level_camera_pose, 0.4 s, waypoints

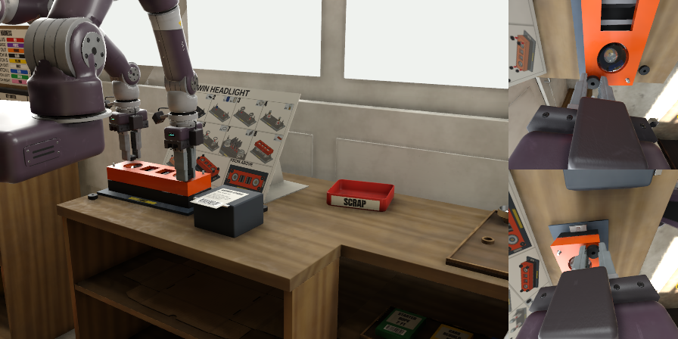R -171 378 1309, 0 100 0, -47 0 -88, 22. L -346 376 1503, 0 100 0, -70 1 -71, 24. Base. Camera 470, 0 27 96, 100 1 0
R457594577500600500453500412022 L414594626500600500430501429024 B500500500

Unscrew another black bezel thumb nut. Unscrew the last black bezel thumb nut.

R457594577501600501546500411000 L413594626501600500519500402000
